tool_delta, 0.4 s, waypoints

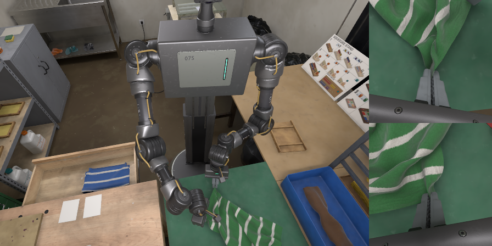R 54 997 239, 18 98 -6, -33 0 -95, 3. L 119 985 392, -3 95 -32, -100 0 10, 2. Base. Camera 1864, -3 77 63, 100 4 0

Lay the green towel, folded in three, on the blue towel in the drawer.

R482518486498501514503 L500496498495497515498
